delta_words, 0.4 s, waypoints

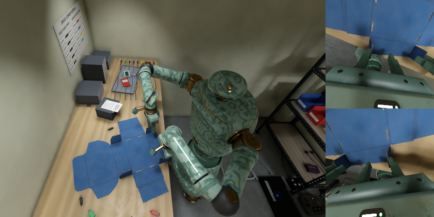R 16 779 572, 9 98 -19, -39 21 90, 50. L 81 779 425, -9 98 19, -38 -21 90, 50. Base. Camera 1714, 8 73 68, 99 -10 0

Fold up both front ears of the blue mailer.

R right 8 down 39 near 19 tipnear 14 tipright 6 close 18 L left 8 down 42 away 19 tipaway 14 tipleft 5 close 18 B500500500
